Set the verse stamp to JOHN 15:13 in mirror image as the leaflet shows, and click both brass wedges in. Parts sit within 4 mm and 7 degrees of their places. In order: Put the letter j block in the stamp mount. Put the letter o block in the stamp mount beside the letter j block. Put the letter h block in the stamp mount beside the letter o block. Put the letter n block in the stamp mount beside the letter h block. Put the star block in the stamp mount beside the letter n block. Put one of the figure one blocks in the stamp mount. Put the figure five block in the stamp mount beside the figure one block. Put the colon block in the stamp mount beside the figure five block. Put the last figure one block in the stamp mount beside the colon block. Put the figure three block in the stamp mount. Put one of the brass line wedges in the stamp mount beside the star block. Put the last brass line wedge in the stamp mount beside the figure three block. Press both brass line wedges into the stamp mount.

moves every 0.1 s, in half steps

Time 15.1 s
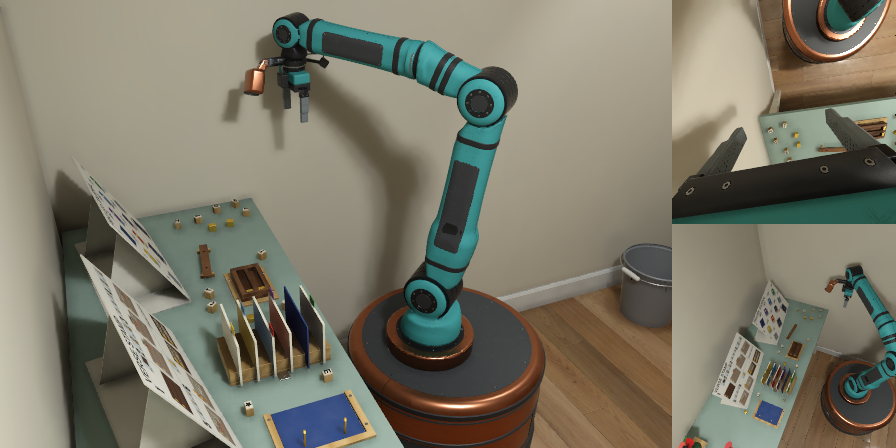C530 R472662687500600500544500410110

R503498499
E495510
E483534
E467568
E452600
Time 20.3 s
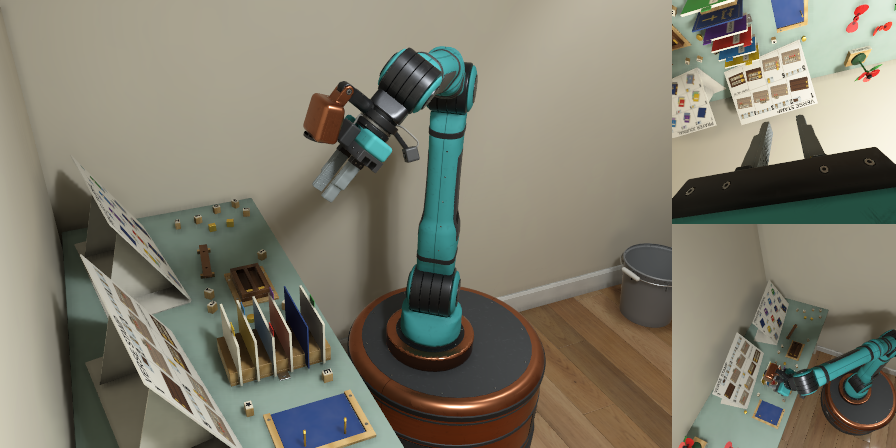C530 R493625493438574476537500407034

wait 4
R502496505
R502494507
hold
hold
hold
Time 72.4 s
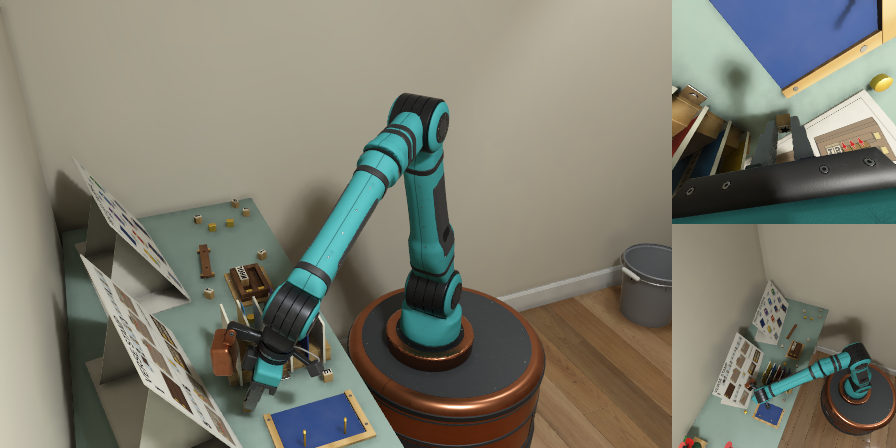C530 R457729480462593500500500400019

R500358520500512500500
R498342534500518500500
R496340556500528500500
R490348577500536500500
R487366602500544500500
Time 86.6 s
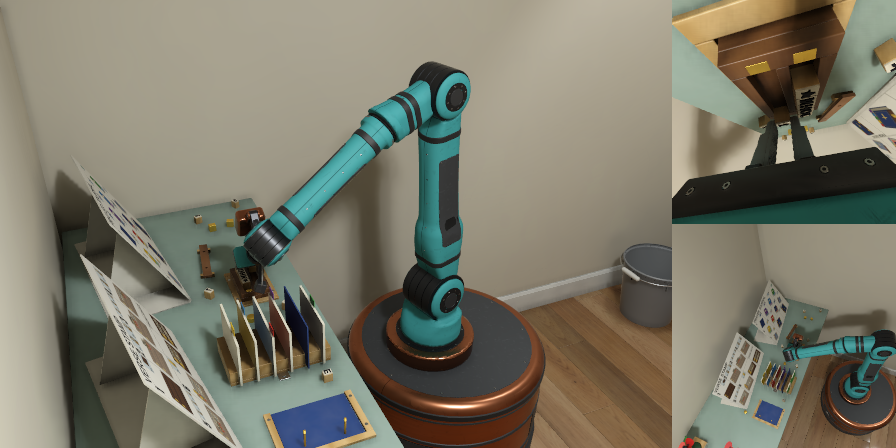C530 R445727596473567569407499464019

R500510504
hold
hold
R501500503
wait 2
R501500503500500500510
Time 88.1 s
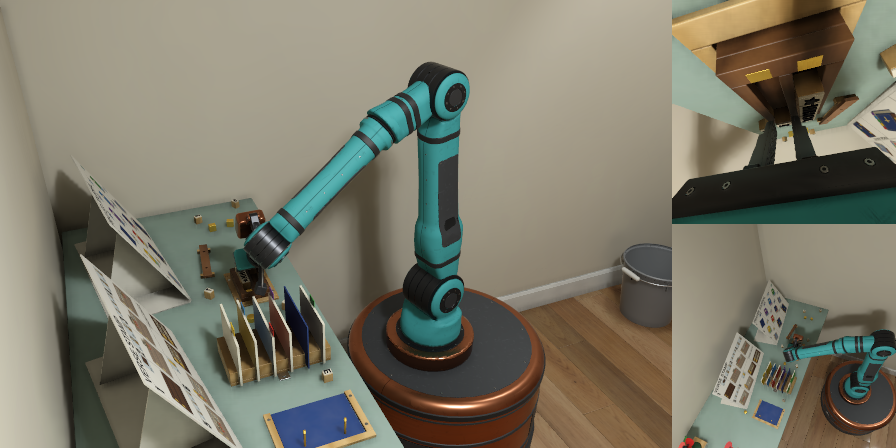C530 R445729597473567569407499464022

R501448509500502500500
R498426523500506500514
R488426566500516500500
R476440611500530500500
R467464649500540500500
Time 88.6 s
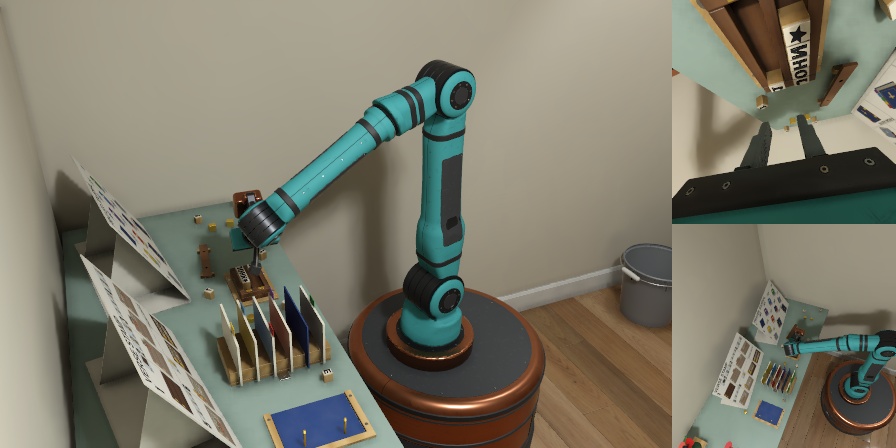C530 R444717604478567571404499471036

R462482666502546501500
R463492672502548500500
R462498674502548500500
R464500673502546500500
R464502673502546500500
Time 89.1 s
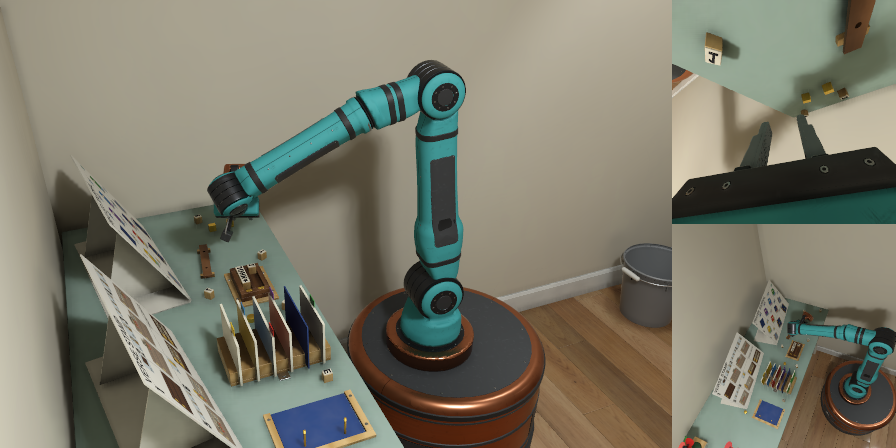C530 R436715638502568574400500503036

R463504673504546500500
R461506674504546500500
R462508674504546499500
R462514670502548500500
R467536660502544499500
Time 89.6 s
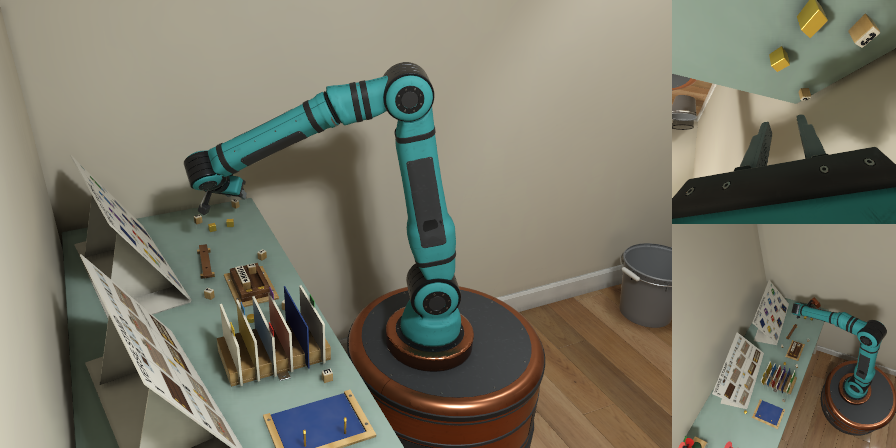C530 R428717672525567570406500534036

R470558641502538499500
R482572598504526498500
R489574553
R498560517
R502542503
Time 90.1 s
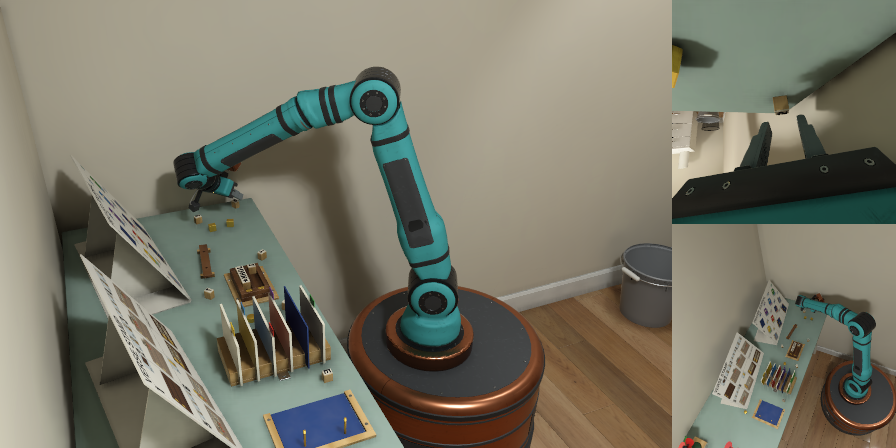C530 R423730691538566565414501550036

R503522501
hold
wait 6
R502496499
hold
hold
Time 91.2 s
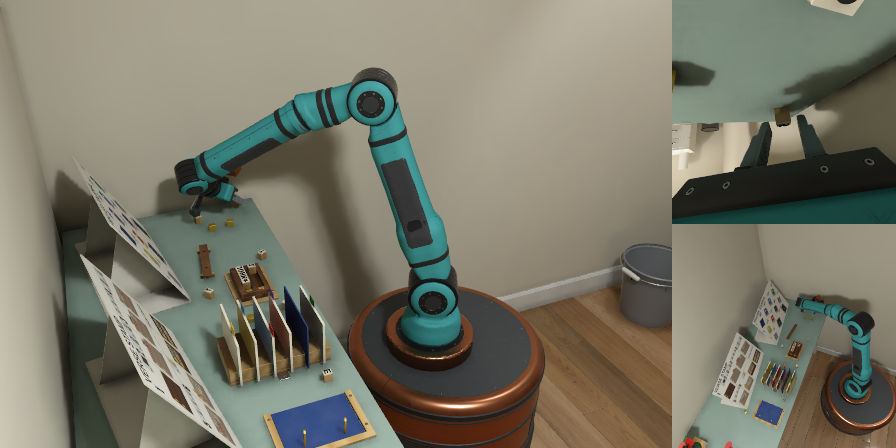C530 R423733691538566565414500550036

R503496498498500501464
hold
hold
hold
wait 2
R502482499
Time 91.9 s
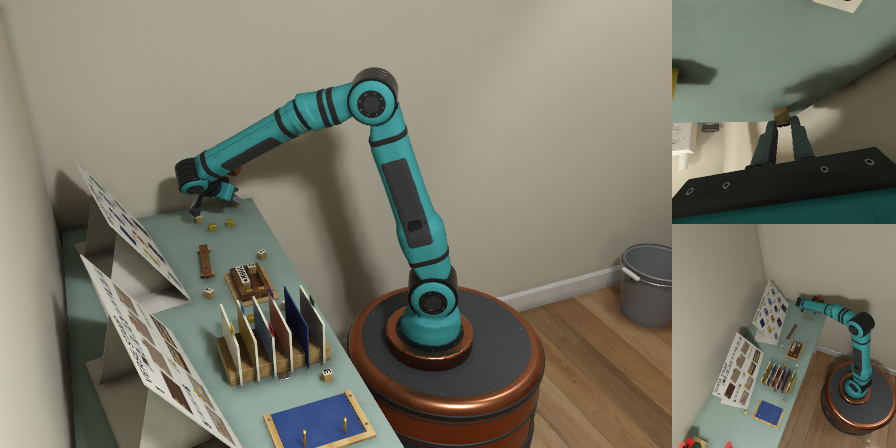C530 R424732691538566564414500550019

R502464496
R506434475501494502500
R514414448501488502500
R524414405503476501500
R533430370502466499500
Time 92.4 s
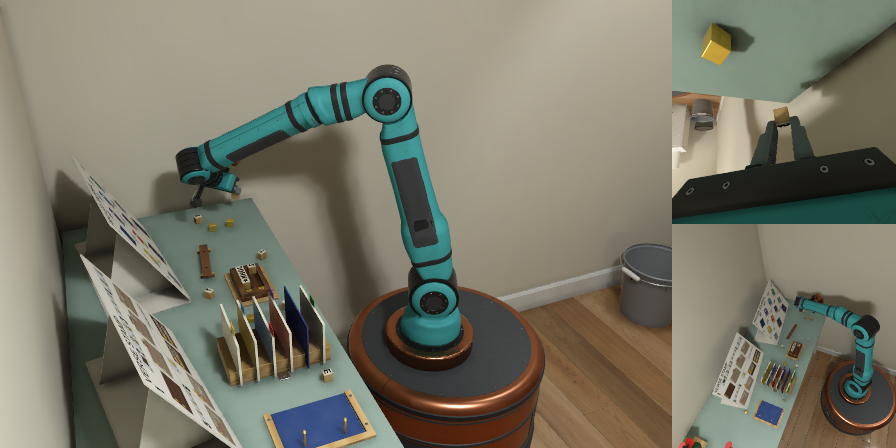C530 R426719682532566568410499543019

R539450348500458500500
R542466336500456500500
R541474332498456501500
R542482330498458499500
R542484332498458499500
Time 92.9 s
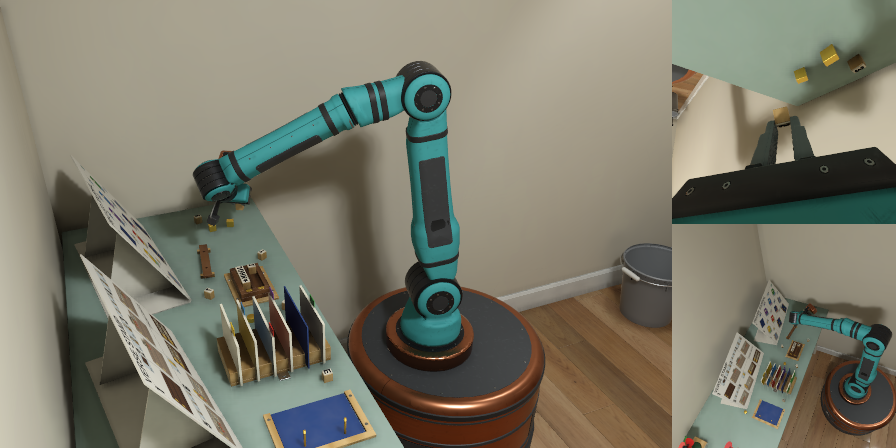C530 R433713649511566575401500515019

R543488330498458500500
R544490332498458500500
R544492331498458500500
R542496330498456500500
R540500332498456500500
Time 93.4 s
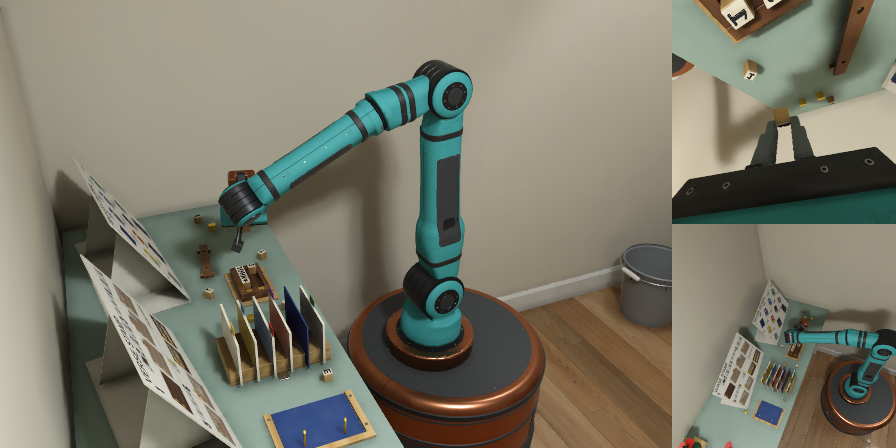C530 R441711615488565575401500485019

R539516338498458500500
R537534352498462500500
R526554393498474500500
R517562436499484498500
R507556475
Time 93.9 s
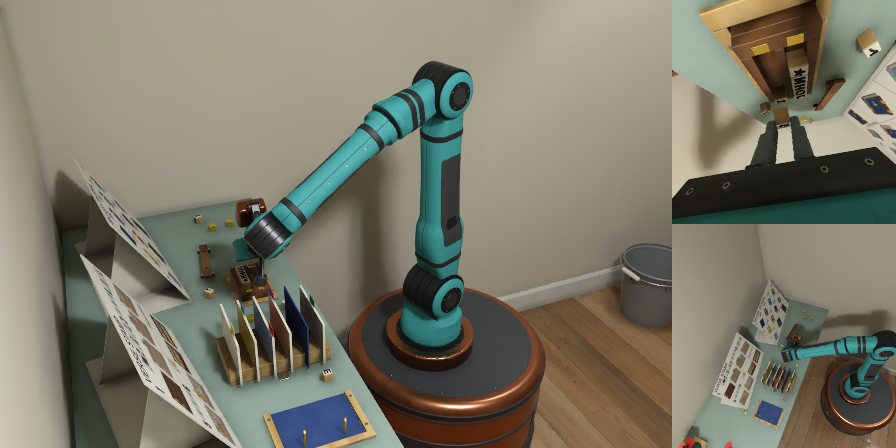C530 R447719592473565571406500465019

R503540492498498499500
R502522501
R502510501
hold
hold
hold
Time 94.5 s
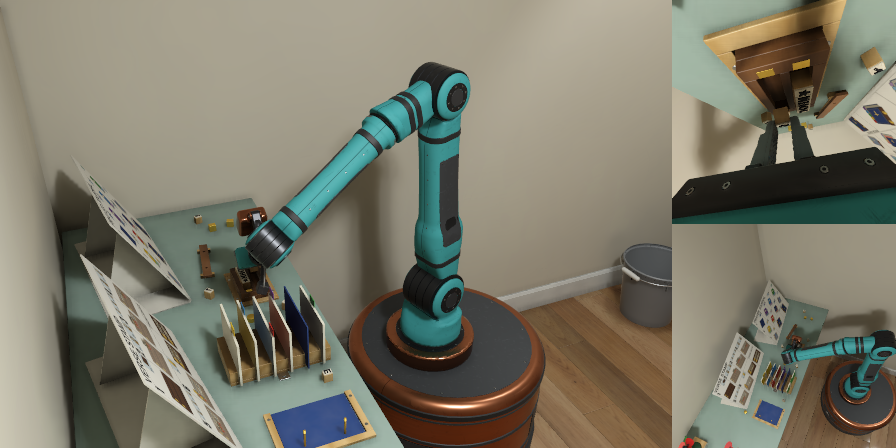C530 R447724591473566570407500464019

hold
hold
hold
hold
R501498503
R500498504
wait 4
R500504500
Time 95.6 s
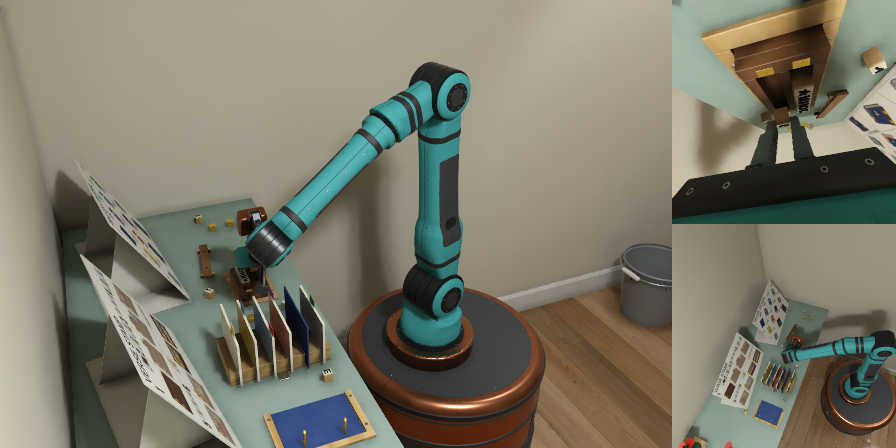C530 R447724592473566570407500464019

R499508502501498503500
R499512502
R499512502
R501508503
R501506503
